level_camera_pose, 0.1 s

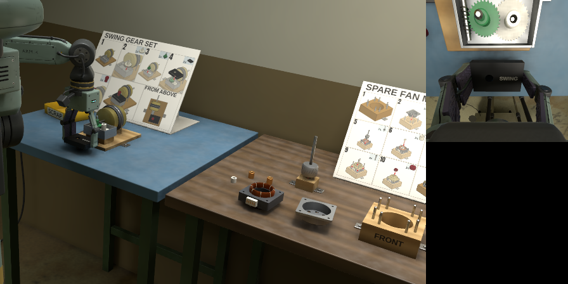R -325 517 1331, 0 100 0, 87 0 -49, 81. Base. Camera 554, 4 34 94, 99 -10 0
R419629583500600500587500451081 B500500500

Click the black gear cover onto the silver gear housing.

R420619585500600500587500451072
